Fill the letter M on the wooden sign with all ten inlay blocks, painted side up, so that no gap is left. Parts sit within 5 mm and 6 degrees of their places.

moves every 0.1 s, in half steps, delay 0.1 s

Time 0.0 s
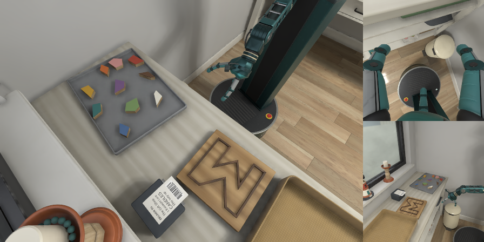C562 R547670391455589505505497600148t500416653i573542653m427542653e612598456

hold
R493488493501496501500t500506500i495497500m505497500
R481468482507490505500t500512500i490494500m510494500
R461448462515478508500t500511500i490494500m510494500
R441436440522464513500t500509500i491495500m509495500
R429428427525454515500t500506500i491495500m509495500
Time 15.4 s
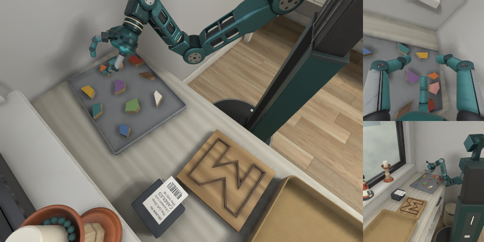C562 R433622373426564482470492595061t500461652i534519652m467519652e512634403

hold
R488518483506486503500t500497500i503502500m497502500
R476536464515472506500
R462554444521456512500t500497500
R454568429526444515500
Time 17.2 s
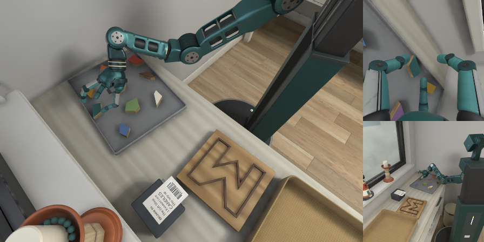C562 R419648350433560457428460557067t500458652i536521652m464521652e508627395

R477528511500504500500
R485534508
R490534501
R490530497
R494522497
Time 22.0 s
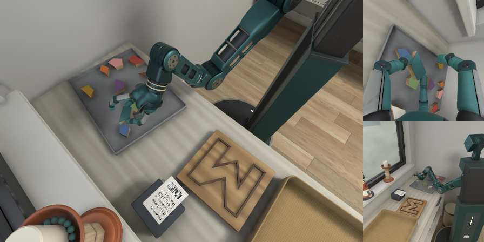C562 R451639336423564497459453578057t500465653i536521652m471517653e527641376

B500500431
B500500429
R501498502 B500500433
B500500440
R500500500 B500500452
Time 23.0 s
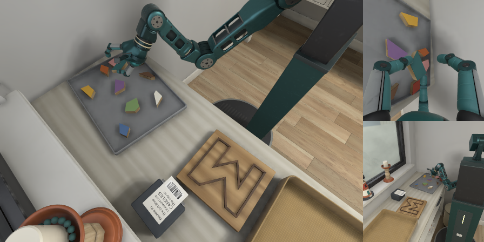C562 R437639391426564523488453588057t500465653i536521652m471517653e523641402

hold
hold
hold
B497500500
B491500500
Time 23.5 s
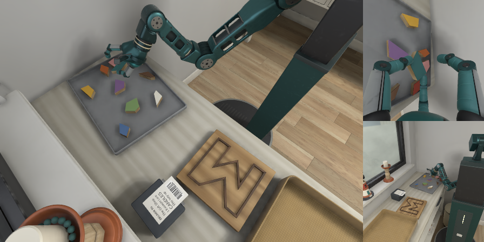C562 R437639390426564523487453588057t500465653i536521652m471517653e523641402

B482500500
B474500499
B467500499
B460500500
B453500500
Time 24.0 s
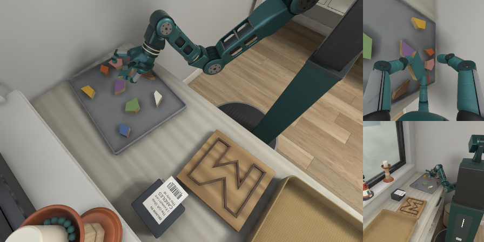C562 R446639382426564523487453588057t500465653i536521652m471517653e531641395

B447500500
B442500499
B438500500
B433500500
B430500500
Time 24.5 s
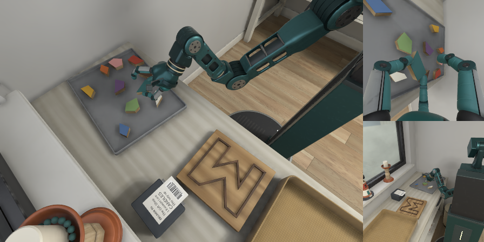C562 R468639361426564523488453588057t500465653i536521652m471517653e552641375

B428500499
B427500499
B426500499
B427500500
B429500500
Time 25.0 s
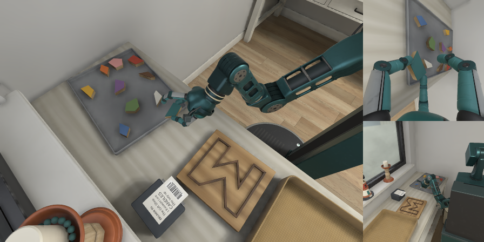C562 R496639335426564524488453588057t500465653i536521652m471517653e580641349

B431500500
B434500499
B437500499
B443500500
B449500500
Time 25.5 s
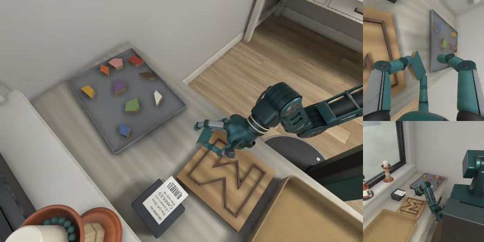C562 R522639311426563524488453588057t500465653i536521652m471517653e606641325

B454500500
B461500500
B468500500
B476500500
B484500500
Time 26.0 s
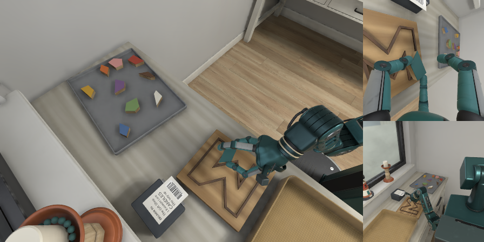C562 R538639296426563524488453587057t500465653i536521652m471517653e623641309

B492500500
hold
hold
hold
hold
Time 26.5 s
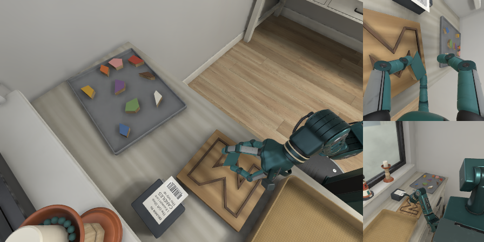C562 R540639295427564524488453588057t500465653i536521652m471517653e626641306

R504500498
R518502490498504501500
R535504481497510504500
R558508468495514507500
R576512463491518509500
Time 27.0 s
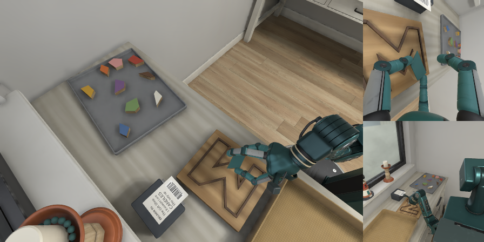C562 R545640292427563526493454589057t500465653i536521652m471517653e628643304

R583520464489520509500
R578526471488518507500
R555530484491512505500
R528530494496508502500
R511520499
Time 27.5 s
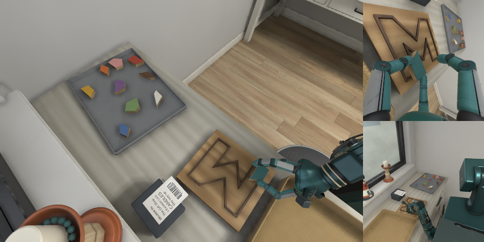C562 R563646285427560531508462592057t500465653i536521652m471517653e645654301

R503508501500500500500
hold
hold
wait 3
R500502500
R498506501500502500500
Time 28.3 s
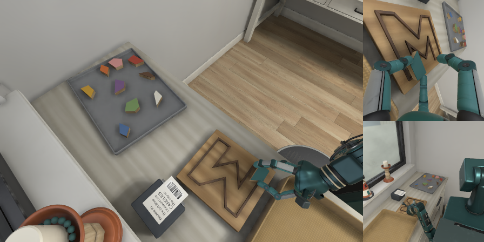C562 R563647285427560531509462592057t500465653i536521652m471517653e647655301

R498510501
R499512503
R497512504
R497512504500502500500
R497510504
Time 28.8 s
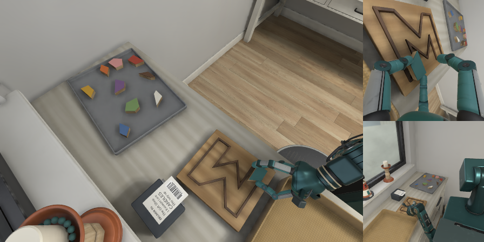C562 R563650286427560532510462592057t500465653i536521652m471517653e648656302

R498510501
R498510501
R500510500
R501508502
R500506500
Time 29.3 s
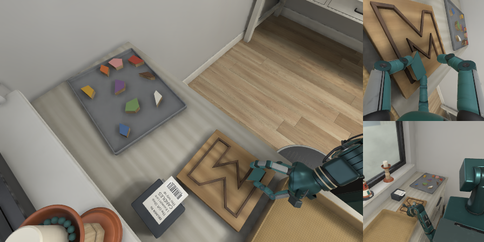C562 R563653286427560533510462592057t500465653i536521652m471517653e650657302

R500506500
hold
hold
hold
Rt500494500m496502500
hold
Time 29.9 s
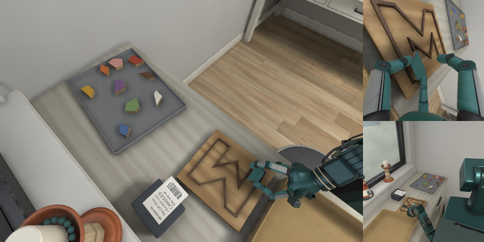C562 R563654286427560533510462592057t500465653i536521652m471517653e651657303

R500500500t500494500
Rt500496500m496502500
Rt500499500
hold
Rt500501500
Rt500501500m498501499
hold
Rm498501499
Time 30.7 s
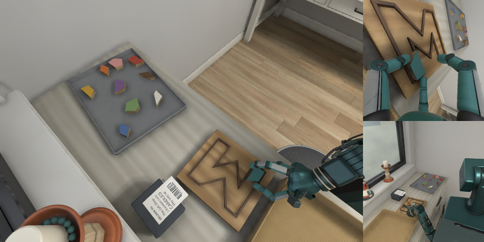C562 R563654286427560533510462592065t500459653i536521652m466520653e651657303

Rm499500500
hold
R500498500
R500486500
R500474500m501500500
R502464499
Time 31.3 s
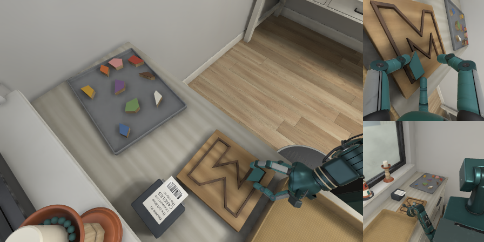C562 R563652286427560533510462592066t500459653i536521652m464521652e650657303

R502460504
R487462523498500501500
R471468550496500500500
R457480579494498501500
R448490597494498501500
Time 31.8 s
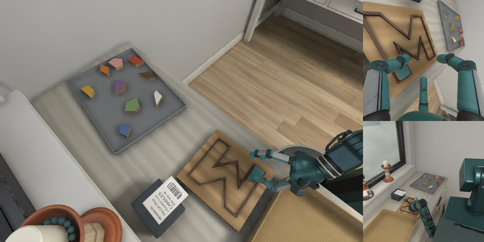C562 R559643293427561531510464593066t500459653i536521652m465520652e643653303

R449498606494498501500
R454500607494498501500
R461504611493498499500
R466506612493496499500
R471506614494496501500
